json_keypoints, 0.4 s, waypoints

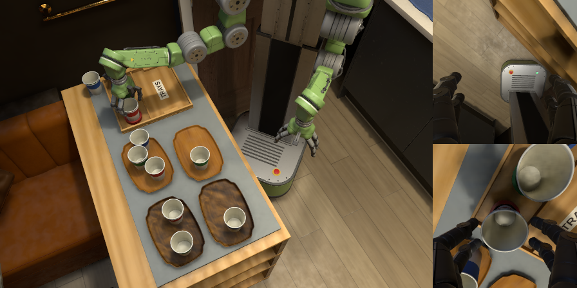R 437 -498 896, 0 0 -100, -99 11 0, 78, tips 18 -47 147, 18 47 147, -18 46 147, -18 -47 147. L 337 193 896, 0 0 -100, 0 -100 0, 126, tips 18 74 147, 18 -74 147, -18 -74 147, -18 74 147. Base. Camera 1089 238 2048, -46 -24 -85, -42 91 -2
{"right": {"points": [437.1, -498.0, 1016.0, 485.9, -503.9, 896.2, 389.0, -493.0, 895.8], "thumb": [18.4, -47.0, 146.7], "index": [18.4, 46.6, 146.7], "middle": [-18.4, 46.4, 146.5], "ring": [-18.4, -46.8, 146.7]}, "left": {"points": [336.8, 192.9, 1016.4, 336.8, 119.7, 896.4, 336.7, 265.8, 896.3], "thumb": [18.4, 74.0, 146.6], "index": [18.4, -74.1, 146.5], "middle": [-18.4, -74.1, 146.5], "ring": [-18.4, 74.1, 146.5]}, "base": [0.0, 0.0, 0.000]}

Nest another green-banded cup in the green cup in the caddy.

{"right": {"points": [427.5, -532.7, 1042.9, 478.2, -538.8, 923.1, 377.6, -527.6, 922.7], "thumb": [18.4, -49.0, 146.7], "index": [18.4, 48.6, 146.8], "middle": [-18.4, 48.4, 146.5], "ring": [-18.4, -48.8, 146.7]}, "left": {"points": [336.6, 193.4, 1016.3, 336.7, 120.1, 896.4, 336.6, 266.2, 896.2]}, "base": [0.0, 0.1, 0.000]}
